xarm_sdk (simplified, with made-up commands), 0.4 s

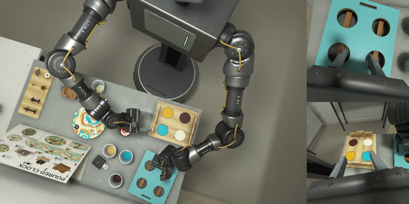R 466 96 176, -37 73 -57, 90 45 0, 64. L 663 258 34, 50 3 -86, 7 -100 0, 58. Base. Camera 514 130 1344, -12 -5 -99, -48 88 1
right.set_servo_cartesian([466.4, 96.0, 175.8, -179.9, -54.9, 116.4])
right.set_gripper_position(494)
left.set_servo_cartesian([663.5, 257.9, 33.7, 180.0, -30.2, 3.9])
left.set_gripper_position(448)
base.move(0.0, 0.0, 0.0)

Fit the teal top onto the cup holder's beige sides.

right.set_servo_cartesian([466.2, 95.9, 175.9, -179.9, -55.0, 116.4])
left.set_servo_cartesian([662.5, 257.7, 25.0, 180.0, -30.3, 3.9])
